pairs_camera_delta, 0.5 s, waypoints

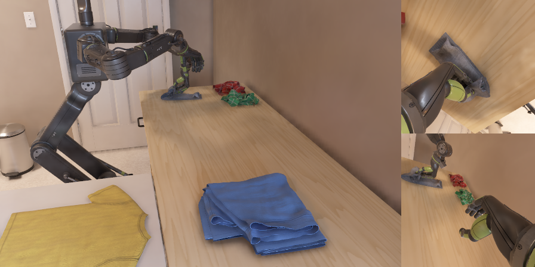R -46 -285 1587, 11 83 54, 53 -51 68, 43, tips 15 18 124, 21 76 125, 4 76 125, -12 76 122, -28 78 109. L -152 -250 2013, -76 59 27, -65 -69 -33, 2, tips 15 -34 125, 21 -52 126, 3 -51 126, -13 -48 122, -28 -49 110. Base. Camera 1423, -2 -91 -41

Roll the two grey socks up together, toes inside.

R: position x=+0 y=+1 z=+0 rotation rx=-0.1 ry=+0.0 rz=+0.0 thumb thumb_x=+0 thumb_y=+0 thumb_z=+0 index index_x=+0 index_y=+1 index_z=+0 middle middle_x=+0 middle_y=+1 middle_z=+0 ring ring_x=+0 ring_y=+0 ring_z=+0 little little_x=+0 little_y=+0 little_z=+0 | L: position x=+6 y=+10 z=+6 rotation rx=+0.2 ry=+4.6 rz=-17.4 grip=-2 thumb thumb_x=+6 thumb_y=-40 thumb_z=-20 index index_x=-3 index_y=+24 index_z=-12 middle middle_x=+2 middle_y=+12 middle_z=-6 ring ring_x=+0 ring_y=+1 ring_z=+0 little little_x=+0 little_y=-1 little_z=+0 | base forward=+0 left=+0 turn_left=+0.0
